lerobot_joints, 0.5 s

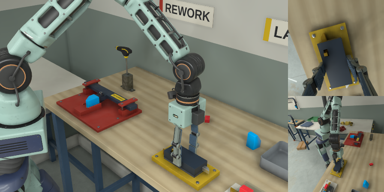R joints -8 44 -40 103 38 46 13, 494 -183 50, 1 -1 -100, 90 44 0, 56. Torso joints 394. Base. Camera 152 -938 667, 24 86 -45, 96 -28 -1
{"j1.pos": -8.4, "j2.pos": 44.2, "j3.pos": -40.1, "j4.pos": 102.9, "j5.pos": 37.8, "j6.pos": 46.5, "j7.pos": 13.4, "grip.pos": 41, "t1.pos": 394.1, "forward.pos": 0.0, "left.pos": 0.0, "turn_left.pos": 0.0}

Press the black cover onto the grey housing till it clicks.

{"j1.pos": -8.5, "j2.pos": 44.0, "j3.pos": -40.2, "j4.pos": 103.0, "j5.pos": 37.9, "j6.pos": 46.5, "j7.pos": 13.3, "grip.pos": 34, "t1.pos": 395.1, "forward.pos": -0.2, "left.pos": 0.2, "turn_left.pos": 0.0}
